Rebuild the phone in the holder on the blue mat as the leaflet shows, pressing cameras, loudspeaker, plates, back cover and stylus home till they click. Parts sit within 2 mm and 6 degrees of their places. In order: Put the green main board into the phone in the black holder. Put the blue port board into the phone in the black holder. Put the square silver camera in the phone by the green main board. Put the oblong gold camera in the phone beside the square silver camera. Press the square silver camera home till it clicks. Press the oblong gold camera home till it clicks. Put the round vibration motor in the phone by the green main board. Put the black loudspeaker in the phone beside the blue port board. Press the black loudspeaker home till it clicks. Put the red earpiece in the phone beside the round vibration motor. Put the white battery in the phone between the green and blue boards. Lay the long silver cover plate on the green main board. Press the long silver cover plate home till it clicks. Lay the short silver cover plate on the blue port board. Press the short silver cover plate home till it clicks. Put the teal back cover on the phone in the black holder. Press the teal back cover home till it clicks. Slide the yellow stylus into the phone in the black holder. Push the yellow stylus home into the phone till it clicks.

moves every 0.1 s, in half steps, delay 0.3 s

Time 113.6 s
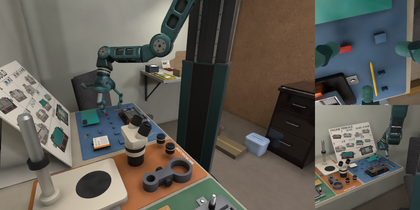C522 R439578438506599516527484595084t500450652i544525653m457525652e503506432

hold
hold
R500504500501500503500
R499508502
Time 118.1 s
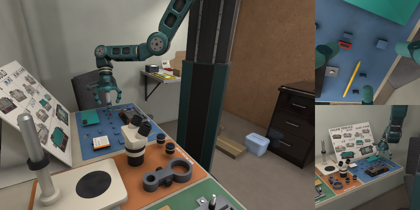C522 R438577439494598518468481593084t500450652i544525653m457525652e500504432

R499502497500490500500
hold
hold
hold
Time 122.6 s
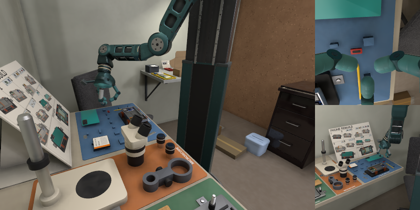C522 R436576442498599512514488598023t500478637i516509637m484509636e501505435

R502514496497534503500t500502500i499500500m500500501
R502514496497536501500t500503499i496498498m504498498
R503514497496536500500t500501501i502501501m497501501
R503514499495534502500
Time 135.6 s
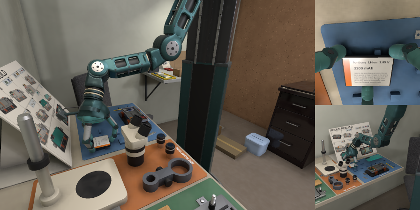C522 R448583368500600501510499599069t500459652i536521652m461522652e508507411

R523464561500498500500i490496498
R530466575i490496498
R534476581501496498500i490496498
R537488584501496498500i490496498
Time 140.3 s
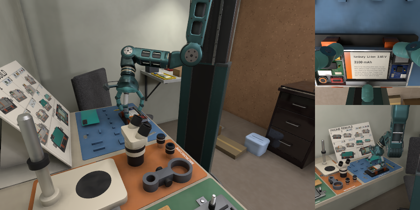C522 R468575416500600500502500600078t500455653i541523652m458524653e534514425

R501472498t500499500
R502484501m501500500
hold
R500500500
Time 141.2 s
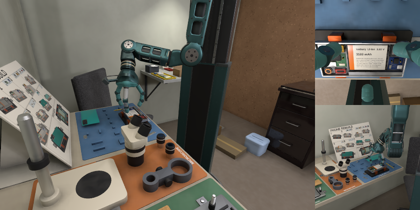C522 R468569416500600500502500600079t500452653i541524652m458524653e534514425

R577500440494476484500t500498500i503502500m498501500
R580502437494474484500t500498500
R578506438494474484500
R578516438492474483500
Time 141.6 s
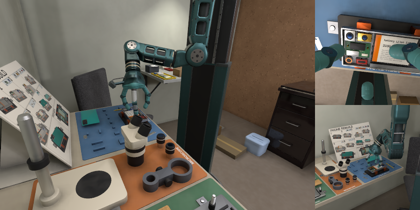C522 R479569408508600498490502599066t500458652i535520652m465520652e538514425

R567528448493478486500
R547538462496484489500
R528538475497490492500
R515530487
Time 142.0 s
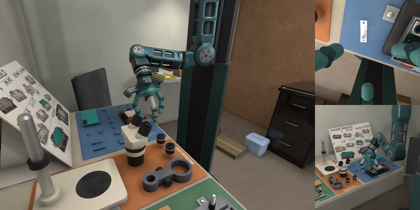C522 R496571394519598497472508596073t500455652i539522652m462522652e545514426

R507518494496498498500
R503508497498498499500
hold
hold
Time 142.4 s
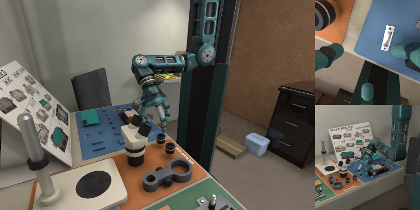C522 R502578390524597497466511593073t500455652i539523652m461522652e545514427

hold
R500508500
R500514500
R500516500
R500512500
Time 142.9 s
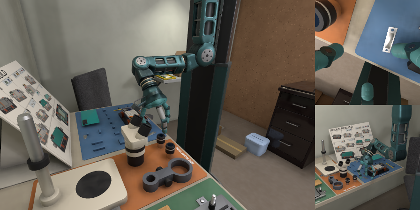C522 R503579390524597497465512593073t500455652i539523652m461522652e545514427

R500506500
R500502500
hold
Ri501500501
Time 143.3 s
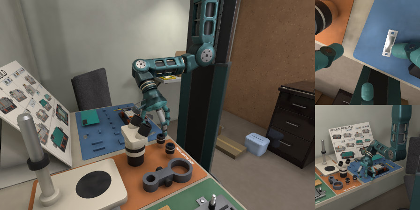C522 R503582390524597497465512593073t500455652i539522652m461522652e544514426

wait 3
R506500496
R510500493
R510500491
R510502491
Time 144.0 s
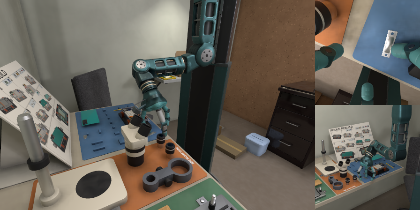C522 R503582389524597497465512593074t500455652i539523652m461522652e545514427

R507502494
hold
R503502499
hold
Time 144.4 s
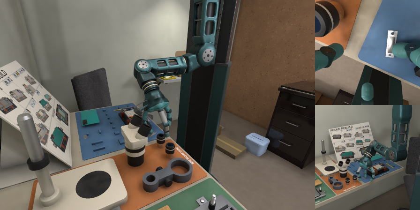C522 R504582388524597497465512593074t500455652i540523653m461522652e546514427

hold
R501500503
R500500504i499499500
R503500508
R507500510
R510500507
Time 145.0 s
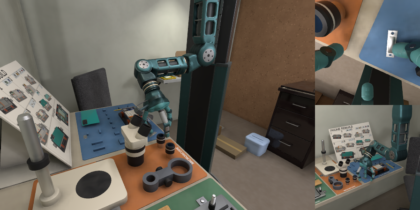C522 R505582388524597497465512593074t500455652i540523653m461522652e546514427

R510502498
R510502493
R510500491
R510500491
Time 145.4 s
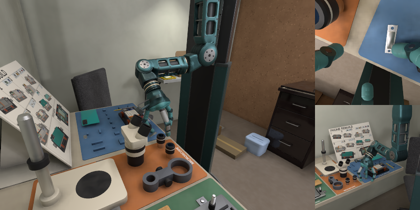C522 R506582390524597496465512593074t500455652i539523653m461522652e547514427

R508500492
R503496497
R497488503
R494472504
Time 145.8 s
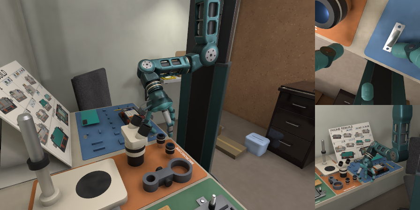C522 R508582388524597497465512593074t500455652i539523652m461522652e549513428

R495462502
R499474502
R500490500
hold
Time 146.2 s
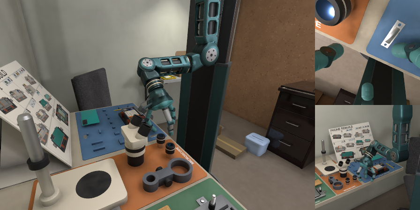C522 R508577388524597496465512593073t500455652i539523653m461522652e549513428

hold
R488500503498494504500t500504496i498499497m503498496
R477500507498486505500t500508491i493496490m508496489
R467500510499480508500t500512486i489494484m511494485
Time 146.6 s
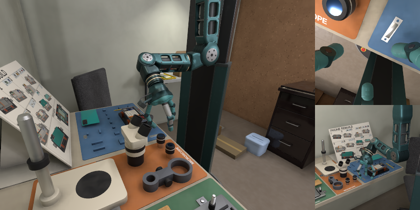C522 R508575388524597496465512593073t500455652i539523653m461522652e549513429

R462500512499476508500t500511488i490494487m510495488
R461500509499474508500t500509493i491495493m509495494
R466500507500474511500i491495498m509495498
R478500501500474511500i495497499m505497499
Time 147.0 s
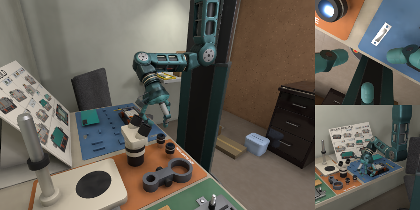C522 R502575390520598498455511588052t500466641i530517641m471517640e546514427

R489500495500474511500t500502500i495497500m505497500
R506502485498474510500t500505500i496498500m503498500
R518506479498474510500t500506500
R515518476499474508500
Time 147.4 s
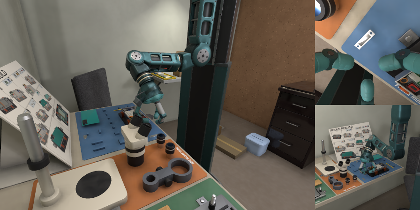C522 R496575390512599500436508576034t500473637i521512636m480512636e540514425

R505530478499474508500t500501499i498499499m502499499
R489540484499476508500t500505496i491495495m509495495
R483544490499480508500t500501499i498499499m502499499
R482536492499486506500t500505498i494496497m506497497
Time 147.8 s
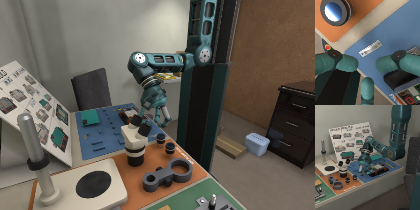C522 R498578386506600501423504564026t500478637i518510636m482510636e541514426

R488524497498490504500t500499502i504503503m495503503
R494512499
hold
Rm498501501
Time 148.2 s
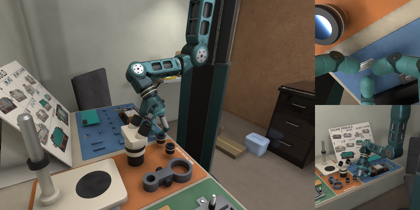C522 R495586384501600501415500553015t500482635i513507634m487507634e537514424

hold
hold
R501504498
R501508498502500501500
R500508500
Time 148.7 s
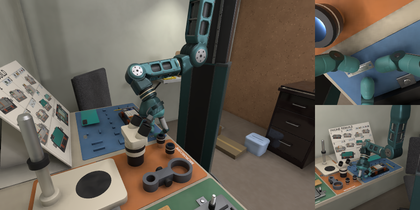C522 R494587384500600500415500552024t500480636i517510637m483510636e536514423

R500506500
R500504500
hold
hold
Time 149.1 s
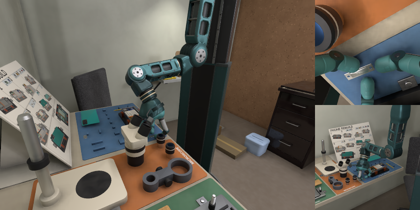C522 R494589384500600501415500552024t500480636i517510636m483510636e536514423

Rt500505500i496498500m504498500
hold
Rt500505500m504498500
Rt500504500i496498500m504498500
Rt500504500i496498500m504498500
Rt500499500i496498500m501500500
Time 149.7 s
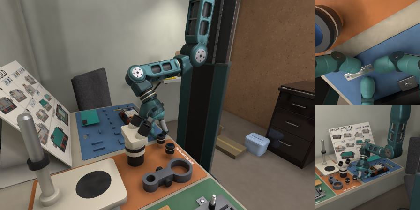C522 R494589384500600501415500552017t500484636i514508636m485508636e536514423

Ri496498500
Rt500502499i498499498m503498498
Rt500502499
hold
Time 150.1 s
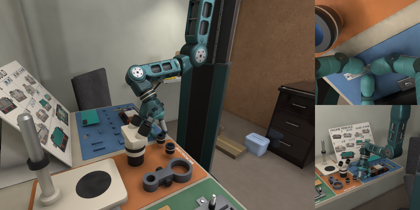C522 R494588384500600501415500552013t500485637i512507637m486508637e536514423

hold
R500498500
R500492500
R500490500
R502488501
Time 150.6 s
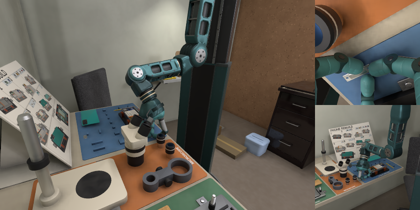C522 R494589384500600501415500552011t500485636i510506635m487508636e536514423

R502486501
R500486500
hold
hold
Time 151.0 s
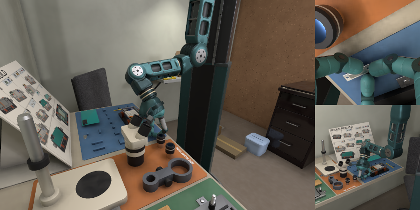C522 R494587384500600501415500552011t500485636i510506635m487508637e536514423

hold
R500482500500502500500
R500460500500504500500
R497432501500510500500
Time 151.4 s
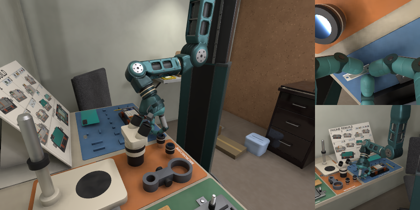C522 R495585384500600501415500552011t500485636i510506635m487508637e537514424

R496416505500514500500
R488424512500524500500
R483448519500532500500
R475474526500534500500
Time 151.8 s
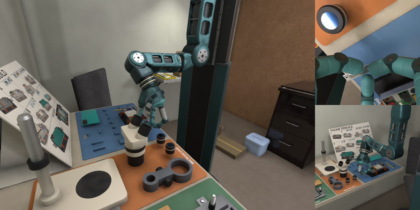C522 R494574384500600500417500556011t500485636i510506635m487508637e538514424

R473492527500536500500
R473500527500536500500
R473500527500536500500
R473500527500536500500
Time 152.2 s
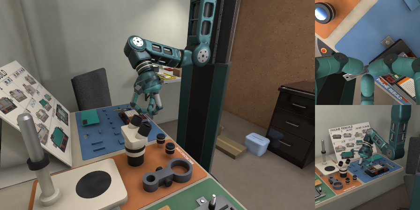C522 R490565389500600500432500573011t500485636i510506635m487508637e539514425

R473500527502536501500
R474500528502534501500
R474500528500534500500
R473500527500536500500
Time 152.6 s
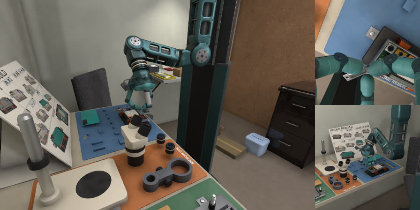C522 R484565395500600500454500589011t500485636i510506635m487508637e540514425

R473500527502536501500
R473500527502536501500
R473500527499536502500
R474500528499536502500
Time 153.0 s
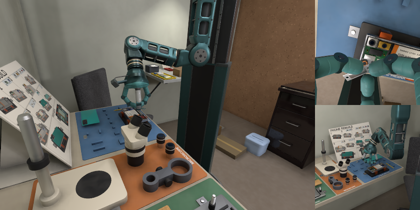C522 R478565401501600500479500598011t500485636i510506635m487508637e540514425

R475500526502534501500
R481500522502534501500
R488500517500536500500
R503500508500536500500
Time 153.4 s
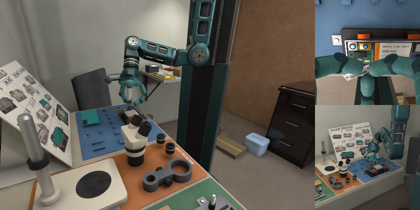C522 R473565407500600500506500600011t500485636i510506635m487508637e539514425

R515502500502536501500
R527516492502536501500
R531530490499534502500
R521546492499524502500
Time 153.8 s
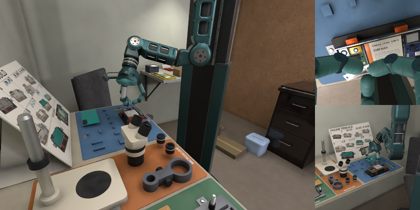C522 R471565409501600500532500595011t500485636i510506635m487508637e541514425

R510554498500512500500
R503544499500506500500
R500528500
R500514500
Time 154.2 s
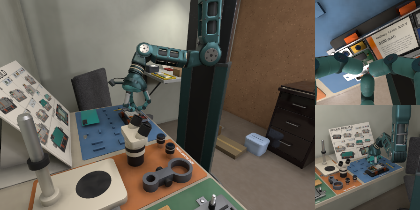C522 R476572408500600500551500586011t500485636i510506635m487508637e551513425

hold
hold
R499504497
R499508497500502500500
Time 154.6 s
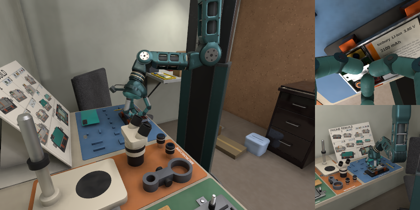C522 R477578408500600500552500585011t500485636i510506635m487508637e551513425

R498508499
R500506500500500500500
R500504500
hold
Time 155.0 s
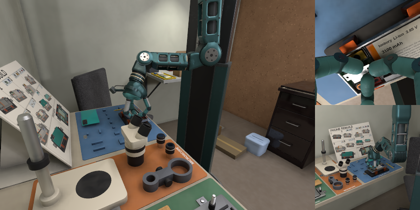C522 R476579408500600500553500585011t500485636i510506635m487508637e551513425

hold
R500500500
R500498500
R500496500
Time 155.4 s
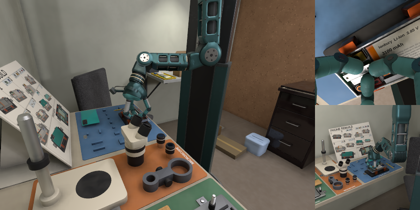C522 R476580408500600500553500585011t500485636i510506635m487508637e551513425

R499498502
hold
R500502500
R500504500500498500500
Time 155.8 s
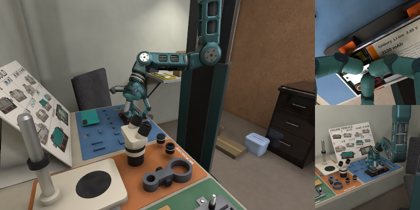C522 R476579408500600500553500585011t500485636i510506635m487508637e551513425

hold
R500502500500502500500
R500502500500506500500
hold
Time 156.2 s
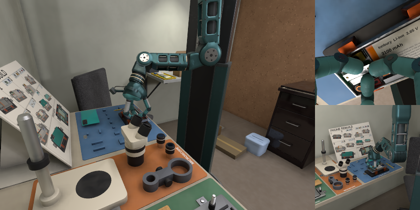C522 R476580408500600500552500585011t500485636i510506635m487508637e551513425

R500502500500498500500
hold
hold
Rm503499498
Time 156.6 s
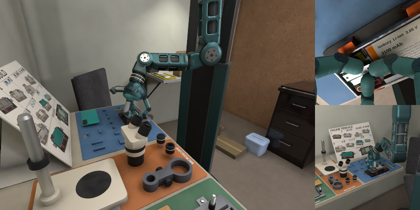C522 R476580408500600500554500584011t500485636i510506635m487508637e551513425

Rt500501500m501500499
Rt500499500m499500500
Rt500498500i501501500m499501500
Rt500497500i502501500m498501500
Rt500496500i503502500m497502500
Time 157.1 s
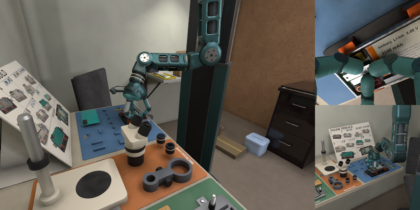C522 R476580408500600500553500585011t500485636i510506635m487508637e551513425

Rt500494501i506504500m496502500
R498500499t500494501i506503501
Rt500494502
Ri503502502
